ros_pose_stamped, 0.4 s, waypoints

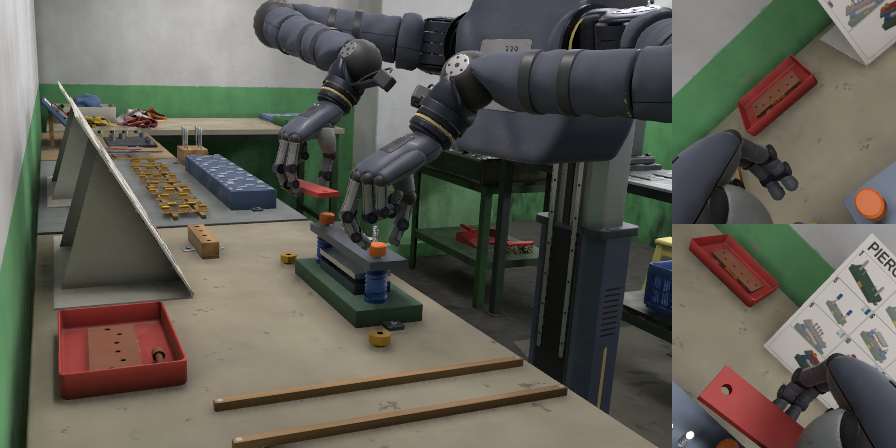R 426 -81 149, -1 2 -100, 100 7 -1, 30, tips 18 23 124, 24 69 125, 6 68 126, -10 43 56, -22 42 51. L 454 190 133, 0 0 -100, -98 18 0, 26, tips 15 -26 124, 24 -67 125, 7 -67 125, -10 -40 66, -21 -39 59. Base. Camera 917 945 352, -46 -86 -23, -89 46 3
right_pose: {position: {x: 0.4260, y: -0.0814, z: 0.1493}, orientation: {x: -0.683, y: -0.730, z: -0.003, w: 0.008}}
right_gripper: {position: 0.0299}
right_thumb: {thumb_x: 0.0180, thumb_y: 0.0233, thumb_z: 0.1243}
right_index: {index_x: 0.0235, index_y: 0.0687, index_z: 0.1255}
right_middle: {middle_x: 0.0063, middle_y: 0.0677, middle_z: 0.1258}
right_ring: {ring_x: -0.0098, ring_y: 0.0430, ring_z: 0.0562}
right_little: {little_x: -0.0219, little_y: 0.0421, little_z: 0.0506}
left_pose: {position: {x: 0.4544, y: 0.1901, z: 0.1330}, orientation: {x: 0.641, y: -0.768, z: -0.001, w: 0.001}}
left_gripper: {position: 0.0264}
left_thumb: {thumb_x: 0.0154, thumb_y: -0.0258, thumb_z: 0.1244}
left_index: {index_x: 0.0238, index_y: -0.0671, index_z: 0.1255}
left_middle: {middle_x: 0.0065, middle_y: -0.0673, middle_z: 0.1252}
left_ring: {ring_x: -0.0098, ring_y: -0.0401, ring_z: 0.0657}
left_little: {little_x: -0.0211, little_y: -0.0392, little_z: 0.0592}
base: {forward: 0.0000, left: 0.0000, turn_left: 0.000}

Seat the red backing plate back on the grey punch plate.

right_pose: {position: {x: 0.4043, y: 0.0120, z: 0.1488}, orientation: {x: -0.710, y: -0.704, z: -0.005, w: 0.016}}
right_gripper: {position: 0.0149}
right_thumb: {thumb_x: 0.0210, thumb_y: 0.0563, thumb_z: 0.1122}
right_index: {index_x: 0.0215, index_y: 0.0523, index_z: 0.1204}
right_middle: {middle_x: 0.0057, middle_y: 0.0534, middle_z: 0.1205}
right_ring: {ring_x: -0.0099, ring_y: 0.0432, ring_z: 0.0561}
right_little: {little_x: -0.0215, little_y: 0.0422, little_z: 0.0505}
left_pose: {position: {x: 0.4668, y: 0.2238, z: 0.0659}, orientation: {x: 0.636, y: -0.772, z: 0.001, w: -0.002}}
left_thumb: {thumb_x: 0.0151, thumb_y: -0.0253, thumb_z: 0.1244}
left_middle: {middle_x: 0.0066, middle_y: -0.0672, middle_z: 0.1253}
left_ring: {ring_x: -0.0099, ring_y: -0.0406, ring_z: 0.0649}
left_little: {little_x: -0.0216, little_y: -0.0395, little_z: 0.0590}
base: {forward: 0.0001, left: 0.0000, turn_left: 0.000}
